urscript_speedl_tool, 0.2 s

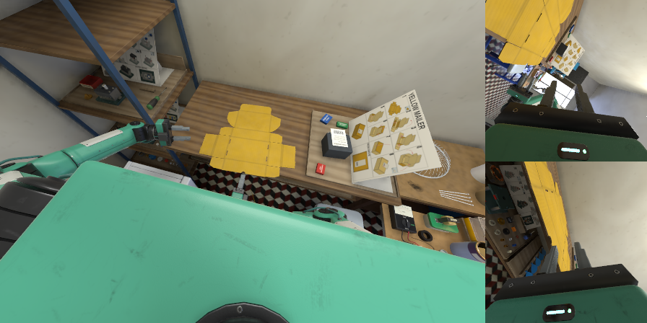R 1 733 302, 23 6 97, 4 -100 5, 34. L -250 586 463, 99 13 6, 10 -91 40, 37. Base. Head 15 61. Camera 777, 0 88 48, 100 0 0

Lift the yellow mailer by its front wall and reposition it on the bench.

speedl(in_tool([-0.095, -0.139, 0.078, -0.26, 0.22, -0.03]), a=5) # right
rq_move(199) # right
speedl(in_tool([0.000, 0.003, 0.000, 0.00, 0.00, 0.00]), a=5) # left
rq_move(169) # left
set_base([0.000, 0.000, 0.00])
set_head([0.00, 0.00])
